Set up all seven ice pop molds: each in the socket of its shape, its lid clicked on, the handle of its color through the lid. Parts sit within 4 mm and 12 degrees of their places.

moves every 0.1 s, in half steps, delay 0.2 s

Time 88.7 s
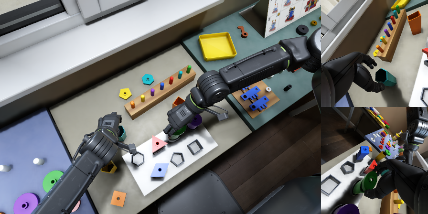C568 R523661296500600500416500446051t513508604i520573605m505569605r491536547l481535543e611599330 L472667295500600500503500400050t512492604i520429606m505429605r492466556l482467550e448594207

Rt501512499i498492500m501495499
R503500499t501519498i498489500m501492499r500499500l501500501
Rt502528495i498485499m501488498
Rt502528495i498484499
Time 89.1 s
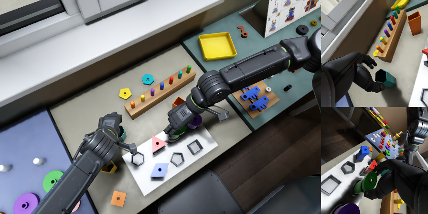C568 R523661296500600500416500446052t512507605i520573605m505570605r491537547l482535543e611599330 L472667296500600500503500400050t512492604i520429606m505429605r492466556l482467550e448594207

Rt502527495
R500504500501496503500t501524496i498486499m501491498r500501500l500500499 L500504500
R498512504502490505500t501521497i498488499m501492498 L497512501
R498524504502488505500t501518498i498489500m501494499r500501499 L497528501
R498534504502488505500i498488499m501493498 L499538502t500497500i500501500m500502500
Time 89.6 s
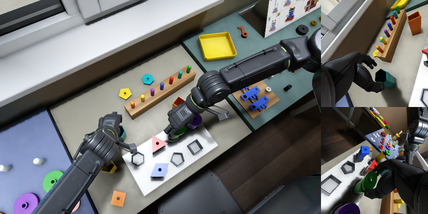C568 R523661296500600500416500445050t513508605i520573606m505569605r491536547l482535543e611599330 L472667296500600500503500400050t512492604i520429606m505429605r492466556l482467550e448594207

R499538502t502531493i498481498m500487497r500499500l500500501 L500540500t500494500i500505500m500505500
R500534500t504543486i498475496m500480494 L501534498
R503530499 L501524498t500495500i500505500m500505500
R503524499t505544484i497474495m500480494l501500500 Lt500496500i500505500m500505500
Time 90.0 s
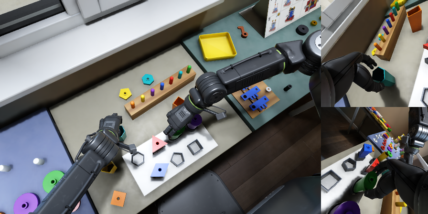C568 R523666297497600501420498440050t512508605i520573605m505569605r491536547l481535543e611603330 L471672296500600500503500400047t513490604i520430606m505431605r492466556l482467550e448597208

R503518499t505543485i497473495r500501500 L503504499i500502500m500502500
Lt502480496i499509498m500508498r500500498l500500498
R503512499t509539485i497470494m500481495 Lt503465489i498516496m500515495
Rt510535487i497472494m500484496 Lt504463486i498518495m500517494r500500497l501500498
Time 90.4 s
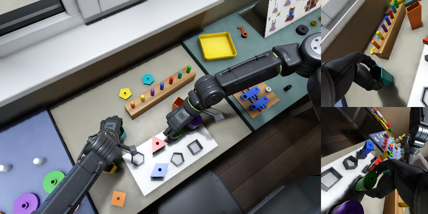C568 R522669297496600501420498440042t509514604i520572605m505565604r492536547l482535543e610606330 L471675296500600500503500400039t512487604i520436606m505436605r492466556l482467550e448599209

Rt509525492i497480497m500489498r500500499 Lt503466488i499519496m499518495l501500498
Rt508517496i498485498m500495499l500500499 Lt503470490i499517496m499516495r500500498
Rt508509499i498489499m500499500 Lt502474492i499514497m499514496r500500498l500500498
Rt508504500i498492500m500501501 Lt502480495i499511498m500510497r500500498l500500498
R504504500t508504500i498493500m500501501 L503494499t501489498i499507499m500506499r500500498
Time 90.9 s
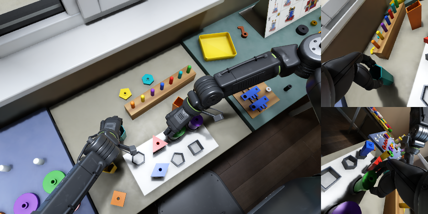C568 R522670297496600500420497439031t505521603i521569605m505560604r492536547l482535543e610606330 L471675296500600500503500400035t513484604i520436605m505436605r492466553l483467548e448599209

R504496500t507496502i498498501m500507502r500500502l500500501 L503480499t500492499i500505499m500505499r500500498l500500498
R504490500t507485502i498506501m500515501r500498507l501499504 L506462492500504500500t500494499i500504499m500504499r500500498
Rt506481501i499509500m500518500r500498505l501498505 L518440477500514500500m500503499r500499498l500499499
Rt505481500i499509500m500513500 L533432460500526500500t501489499m500504499
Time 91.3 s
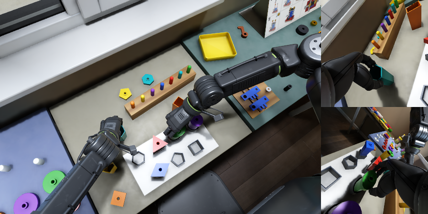C568 R522670297496600500420497439036t506518603i522571605m505562605r492536547l482535542e610606330 L471674296500600500503500400037t513486604i520436605m505436605r492466550l482467545e448599209

Rt501490499i500505499r500500502 L545442444500536500500t501483497i499507499m500507498
Rl500500501 L552460434500542500500t502476494i499511498m500511497r500499499l500499499e497492443
Rl500500501 L557474430500546500500t502476494i499512498
Rr500500502l500500501 L558478428500548500500t502477494
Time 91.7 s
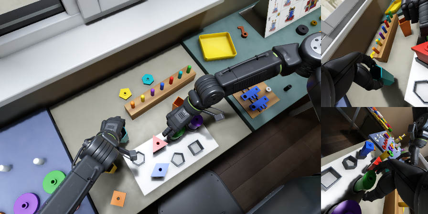C568 R523669297497600501420498440069t513499605i520580606m505580605r492534552l482533547e610605330 L475665291500600500492500400037t513486605i520436605m505436605r492465549l482466544e447594203

Rl500500501 L557482430498548499500t502479495i499511498r499499499l500500499
Rl500500501 L553488437498542499500t501480496i499510499m499510498
Rl500500502 L541502453498532499500t501482496i499509499m499509498
L526512470t501484497i499508499m499508498
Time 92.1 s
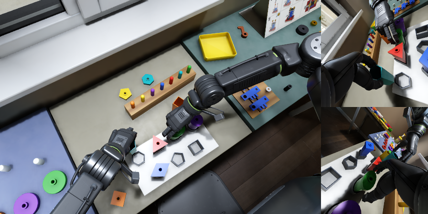C568 R523669297497600501420498440069t513498604i520580605m505580606r492534554l482533548e610605330 L484661280499600501467500406036t513485604i520436605m506436605r492465548l482465543e447594193

L513514486t501486497i499507499m500507498
R503494499 Lt501488498
R503482499 L504502497500502500500i499506499m500506498
R504468506500498500500 Lt501487498
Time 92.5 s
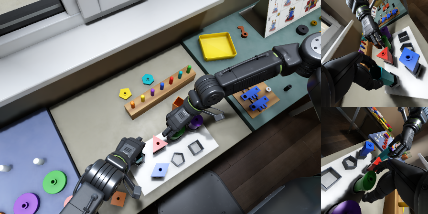C568 R523669297497600501420498440069t513498604i520580605m505580606r492534555l482533550e610605330 L489662274500600500454500411036t513485604i520436605m505436605r491464547l482465543e447595190

R507454528501490498500 Lt501485497i499507499m500507498
R513456555501482498500t500506500i500495500m500496499 Lt501484497i500508499m500508498
R519478585499474497500i500489500m500490499 Lt501483496
R521506602499470497500t500506500i500494500m500490500e504522500 Lt501482496i499509498
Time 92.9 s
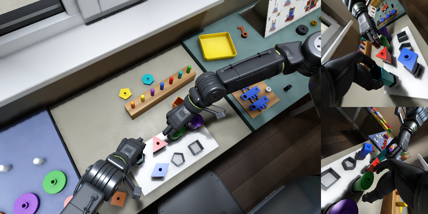C568 R523665298497600501421498439069t513498604i520580605m505580606r492534555l482533550e611604330 L489662274500600500454500411037t513486604i520436605m505436605r491464547l482465543e447596190

R522524609499468497500t500506500i500495500m500495500 Le500494504
R520528601499468497500t500503500i500499500m500500501 Lt502483497
R517522579499474497500t500509500i499494500m500497500l500500499 Lt502482496m499509498
R512516553501482498500t500501500i500499500m500499500l501500500
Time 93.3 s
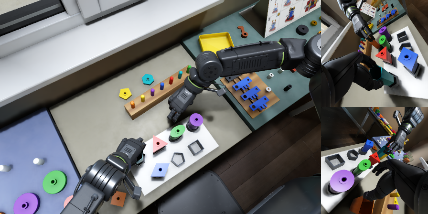C568 R526664313499600500431499427054t513505604i520572605m505570605r492534555l482533550e613606330 L489662274500600500454500411036t513485604i520436605m506436605r491464547l482465543e447596190

R507508526t500507500i500497500m500496499
Rt500499500i500501500m501500500
hold
Rt500498500m500501500
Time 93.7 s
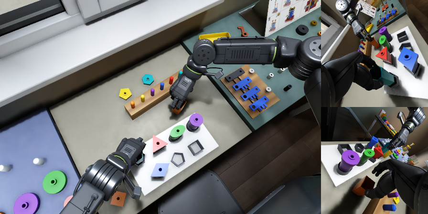C568 R528667324500600499440499420047t513510604i520569605m505569605r492534555l482533550e610609330 L489662274500600500454500411036t513485604i520436605m505436605r491464547l482465543e447595190

hold
L503500499
R500504500 L503508499
R498512499 L504520500501504503500e499518511
R497528501 L504536502e497524512
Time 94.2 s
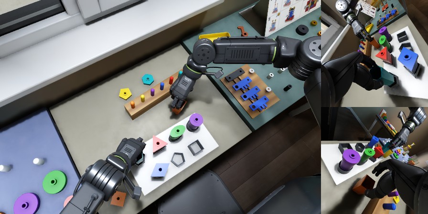C568 R528667324500600500441500420047t513509604i520569605m505569605r492534555l483533550e610609330 L489662274500600500454500411036t513485604i519436605m505436605r491464547l482465543e447595190

R498540499t500502500i500498500m500499500 L504548502e497530516
R500540500t500505500i500495500m500495500 L502546501
R501534498 L503536499t500482496i500509499
R503522499t500505500i500495500m500495500 L501522498
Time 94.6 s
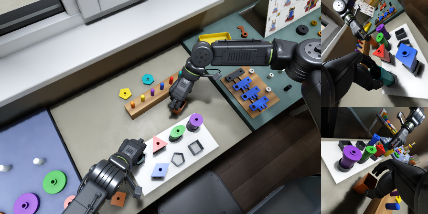C568 R527672325500600500441500420046t513510604i520568605m505569605r492534555l483533550e609611330 L489668274499600500452500412036t513485604i519436605m505436605r491464547l482465543e447598191

Rt500504500i500495500m500496500
Rt500504500m500496500
R501500498i500498500m500499500 Lt501483497i499508499m500508498
Rt502520495i499491498m500492497r500500499l500500499
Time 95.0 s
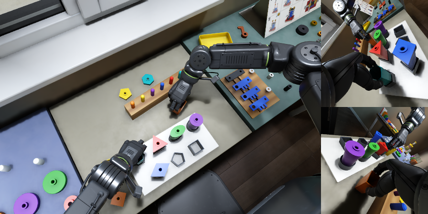C568 R527675325500600500441500420036t513515604i520563605m505563605r492534555l483533550e609613330 L489672274499600500452500412036t512485604i520436605m505436605r491464547l482465543e447600193

Rt503534488i499484496m500485495r500500497l500500498 Lt501484497
Rt504536486i498482495m499484494 Lt501485497i499507499
Rt503533488m499483495l500500498 Lm500507498
Rt503529490i498483496m499485495r500500498l500500498
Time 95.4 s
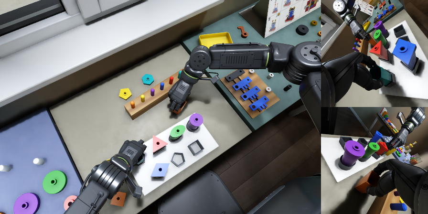C568 R527675325500600500441500420032t513517604i520562605m506562605r492534553l483533549e609613329 L489672274499600500452500412036t512485604i520436605m505436605r491464547l482465543e447600193

Rt502525493i499486497m500487497r500500498
R503494499t501518496i500490498m500491498r500500498l500500498 Lt500491498i500504499m500505499
R503480499t501513498i500493499m500494499r500500498 L503498499t500498500i500501500m500501500
R502456501t501509498i500495499m500495499r500500498l500501498 L503496499t500501500i500499500m500499500
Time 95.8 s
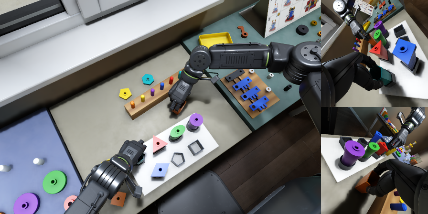C568 R527675325500600500441500420032t513517604i520562605m505562605r492534551l482533547e609613329 L489672274499600500452500412036t512485604i520436605m505436605r491464547l482465543e447600193

R500422500t501507499i499496499m500497499r500500498 Lt500501500i500498500m500498500
R502394496t501506499i499497499r500501499 Lt500501500i500498500m500498500
R503374495t500510499i499495500m500496499l500501499e509440504 Lt500502500i500497500m500497500
R508368484500504500500t501515497i500493499m500494498e517436502 L502492496t500505500i500494500m500494500r500500501l500500501
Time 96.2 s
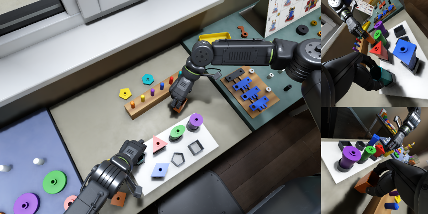C568 R527668325500600500441500420034t513516605i520562605m505562605r492534549l482534545e610611330 L489672274499600500452500412040t512488604i520435605m506434605r491464547l482465543e447600193

R517374461498510499500t501522494i499489498m500490497r499501499e527436500 L501480498i500495500m500495500r501503503l500501503
R526394433498516499500t501520495i499490498m500491497l500500499e544446497 L497460496500498500500r500502505l501502504
R538428405498524499500t501518496e559452493 L487436494500494500500r500501503l501501504
R545464386500530500500t501516496i499491498m499491498r500501499 L465430485500488500500r500500502
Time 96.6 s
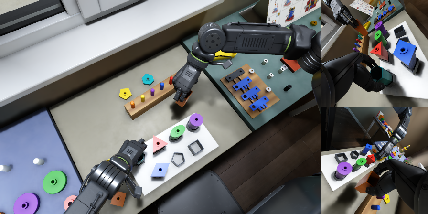C568 R528647322500600500438500421033t513517604i520562606m506562605r492535548l482535544e613601330 L489670274499600500452500412050t512492604i520429605m506429605r492466549l481466545e447600192

R549496373500534500500t501515497m499492498 L433454474501476498500r500500502l500500502
R550520371498534499500t501514497i500492498m499493498 L404486464501468498500
R546546378498532499500 L388512461499462497500r500500502
R541568393497526501500t501514498i500493499 L395522464498466499500r500500502l500500501
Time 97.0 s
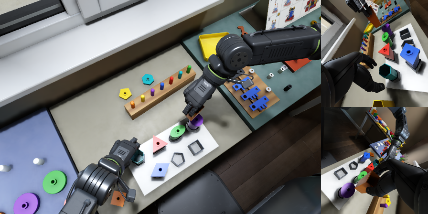C568 R535641304500600501426501433033t513516604i520561605m505562605r491536547l482535543e623594329 L482661272499600501459500409051t512493604i520429605m506429605r492466553l482467548e447598185

R533590418497520501500t501514497i499493499e502518501 L426530475498474499500
R524596443497512501500 L459528484r500500502l501500501
R514586467 L483520494r500500501
R509562482 L495510497
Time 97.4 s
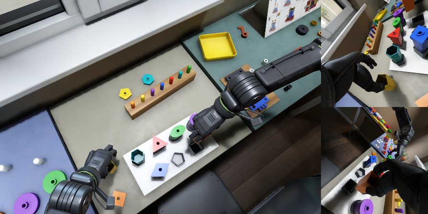C568 R541653288500600501417501444033t512516605i520561605m505561605r492536547l482535543e627594328 L467665267501600500476500403051t512493604i520429605m506429605r492466555l482467549e450602174

R505534494500502500500t502516497
hold
R503504499
hold
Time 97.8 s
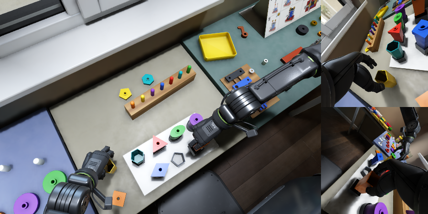C568 R542663285500600500416500446033t513516604i520561605m505561605r492536547l482535543e626599329 L465667266500600500478500403051t512493604i520429605m506429605r492466555l482467550e450602173

hold
R501512498499498502500 L500506500
R501524498 L498516499500498500500
R501540498 L498530499
R501548498499500502500 L498540499t500497500i500503500m500503500
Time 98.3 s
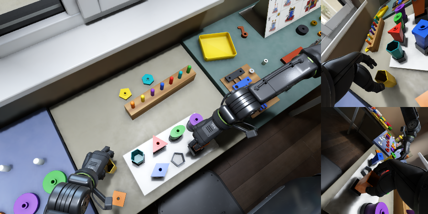C568 R542663285500600500416500446033t513516605i520561605m505561605r492536547l482535543e626600329 L465667266500600500478500403051t512493604i520429605m506429605r492466555l482467550e450602173

R501544498t500515497 L500538500t500495500i500508500m500508500
R503534499 L501532498t500495500i500505500m500505500
R503520499 L503518499t500495500i500505500m500505500
Lt500496500i500504500m500504500
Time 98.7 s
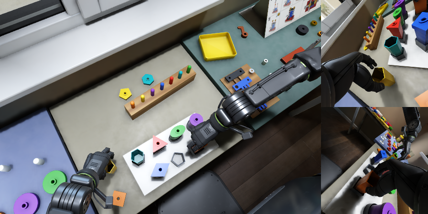C568 R542670285500600499416499446033t513516605i520561605m505561605r492536547l482535543e625604329 L465672266500600500479500402046t512491604i520432605m506431605r492466555l482467550e450603175

L503502499t500496500i500504500m500504500
Lt500499500i500501500m500501500
Lt501483497i499507499m500507498r500500499l500500499
Lt503468490i498514496m499514495r500500497l500500498
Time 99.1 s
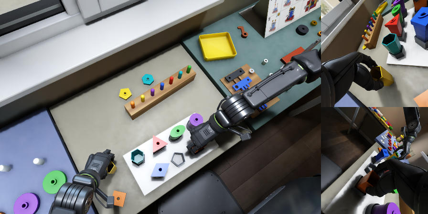C568 R542672285499600499416499446033t513516605i520561605m505561605r492536547l482535543e625605329 L465675266500600500479500402038t512487604i520437606m506437605r492466555l482467550e449603175

Lt504462485i498519494m499518493
Lt504467488i498517495m499516494l501500498
Lt503470490i498518496m500516495r500500498l501500498
Lt502474493i498515497m500514496r500500498
Rt500508499i500496499m500497499 L501490498t501482496i499511498m501510498r500500498l500500498
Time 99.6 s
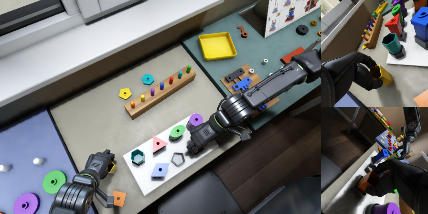C568 R542672285499600499416499446033t513516605i520561605m505561605r492536547l482535543e625605329 L465675266500600500479500402033t513483604i520437605m504438605r492466553l482467547e449603176

R500500500t500499500i500499500m500499500 L501474498t501486497i499509498m501508498r500500498l500500498
R500498500i500501500m500501500 L503444499t501490498i499507499m501506499r500500498
Rt500499500i500502500m500502500 L504410500500502500500t501492499i499505499m500504499r500500498l500499498
R503498499t500499500i500503500m500503500 L511384501500508500500t500493499i499504499r500499499l500499499
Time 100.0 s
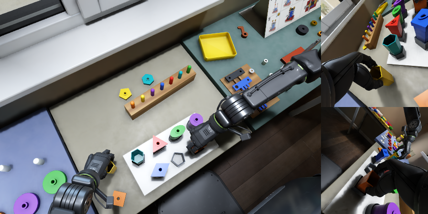C568 R542672285499600499416499446035t514514605i520562605m505562605r492536547l482535543e625605329 L465673266500600500479500402034t512485604i521438605m505438605r492467550l482467545e450603175

Rt500498500i500503500m500503500 L523370502500518500500t501490498i499506499
R504490500t499494500i500506500m500506500r500498502l500500501 L538386503500530500500t501484497i499508499m500507498r500499499l500499499
R503474499t499496500r500499503l500498505e504480502 L551416505500540500500t502480495i499510498m500509497
R499448506500502500500t499496500i500504500m500504500r500498506 L559450507500546500500t502478495i498511498m500510497r500499499
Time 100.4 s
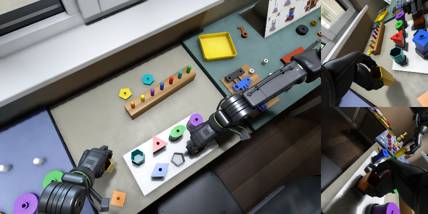C568 R542672285499600499416499446040t514513605i520565605m505565605r492536547l482535543e625605329 L466655266500600500474500404035t512486604i520438605m505438605r492466549l482466544e451601171

R492416516500508500500t500494500i500507500m500507500l500499502 L564474507500550500500
R478408536500518500500t500495500r500500503l501500501 L564488507500550500500t501480496
R464424560500530500500i500504500r500500502l501500501 L564494507500550500500t501481496i499510498m500509498r499499499
R449454582500542500500r500500502e491472500 L564496507500550500500t501483497i499509498m500508498
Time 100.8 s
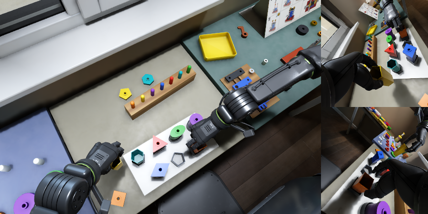C568 R541663287499600499415499448053t513507605i520572606m505572605r492534553l481533547e626601329 L475647268500600500450500413034t513485604i520438605m505438605r492465548l482465543e450598175

R442478596500548500500e479482503 L564496507500550500500t501485497m500507498e492482552
R439492602500550500500l500500502e470486503 L564496507501552498500t501486497i498508498
R439498602502550501500r500500501 L564496507501552498500t501487498i498507499m501506498
R439500602502550501500 L564496507500550500500t501488498
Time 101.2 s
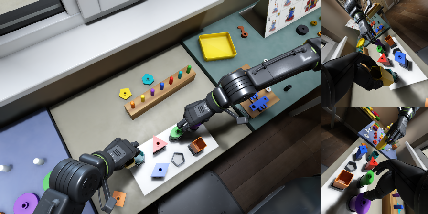C568 R533656299500600499405499468058t513504605i520574606m505575605r492534555l482533548e625596329 L485646269499600500428500430034t512485604i521438605m505438605r491464547l482465543e448597182

R439500602502552501500 L564496507500550500500t501485497m501507498
R438500603502552501500 L564494507500550500500t501483497i499508498m500507498
R438500603502552501500 L564494507500550500500
R438502603502550501500e439502501 L564496507498550499500
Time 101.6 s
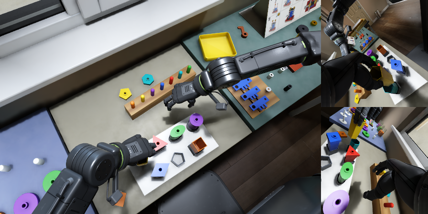C568 R523656316500600499400500495058t513504605i520574606m505575605r492534556l482533550e619595330 L495646270499600500411500454035t512485604i520438605m506438605r491464547l482465543e447594192

R439502602503550499500e434498499 L564496507498550499500
R439500602503550499500e430502497 L564496507499550497500i499509499m500508498
R439500602503552499500e425506494 L562496506501550498500
R439506602502552501500e418508491 L562494506501550498500
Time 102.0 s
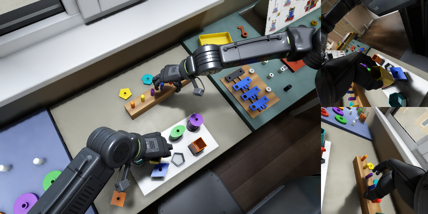C568 R513656333500600499403500523058t513504605i520574606m505575605r492534556l482533550e610595330 L505645271499600500402499480034t512485604i520438605m505438605r491464547l482465543e447593203

R439514602504552502500 L564494507500550500500t502484497
R443538594504548502500 L564502507500550500500t502485497i498508498m500507498
R451572583503542499500 L564516505500550500500t502487497i498507498m500506498e529502586
R463604562503532499500 L557544506500546500500t501487498
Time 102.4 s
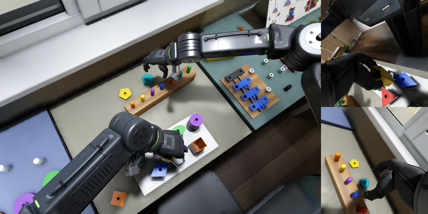C568 R503657349500600499413501549058t513504605i520574606m505575605r492534556l482533550e598596329 L515644273500600500400500508034t512485604i521438606m505438605r491464547l482465543e450592216

R479626539 L547580503500538500500
R491620518504510502500 L532596502501526498500t501482496i499509498m500508498
R498598504e469558485 L518588500t501479495i499510498m500509498
R501566498 L510560498t501478495
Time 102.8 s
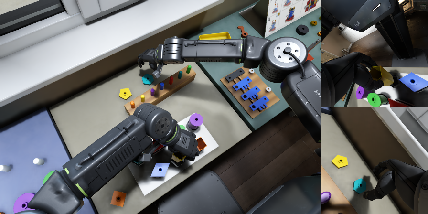C568 R497672359501600499423501563058t513504605i520574606m505575605r492534556l482533550e585605326 L524652274500600499406500533035t513486604i520438605m505438605r491464547l482465543e454594229

L504532497t501479495
Lt502481496
R502504496
Lt502483497i498509499m501508498
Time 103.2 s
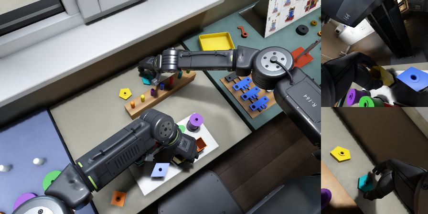C568 R496683360500600500423500564058t513504605i520574606m505575605r492534556l482533550e582612324 L525662274501600500407501537034t512485604i520438605m505438605r491464547l482465543e456601233

Lt501484497i498508499m501507498
Lt501485497
Lt501486497m500506498
Lt501487498i499507499
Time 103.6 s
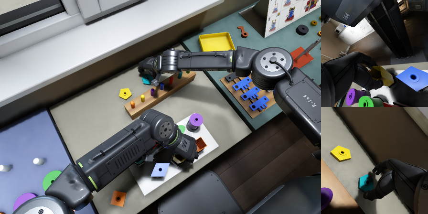C568 R496684360500600500423500564058t513504605i520574606m505575605r492534556l482533550e582613324 L525663274501600500407500536034t512485604i520438606m505438605r491464547l482465543e456601233

R502498496
hold
hold
Lt501486497
hold
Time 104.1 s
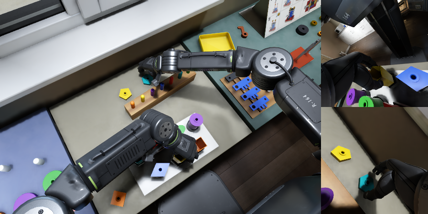C568 R496684360500600500423500564058t513504605i520574606m505575605r492534556l482533550e582613324 L525663274500600500407500536035t512485604i520438606m505438605r491464547l482465543e456601233

hold
R498512499 L504510497499500502500i498508498
R496526500t500502500i500498500m500497500 L505522498496502503500t501485497m500507498
R496538500t500508500i500492500m500492500 L505538498t501484497i498509498e507514517
R497540501t500501500i499500500m500498500 L504546497t501482497m500508498
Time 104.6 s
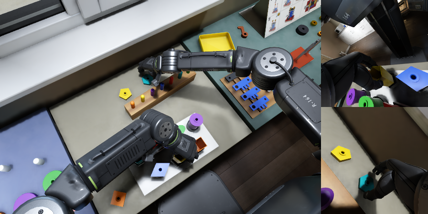C568 R496684360500600500423500564058t513504605i520574606m505575605r492534556l482533550e582613323 L525663274500600500407500536035t512485604i520438606m505438605r491464547l482465543e456601233

R500530500t500512500i499495500m500495500r500500499l500500499 L501544498t502480496i499510498m501509498
Rt500501500i500498500m500498500r500499500l501500500 L501534498
Rt500503500m500495500r500499500 Lt501481496
R504500497t500505499m500497500 Lt501483496i498509498m500508497
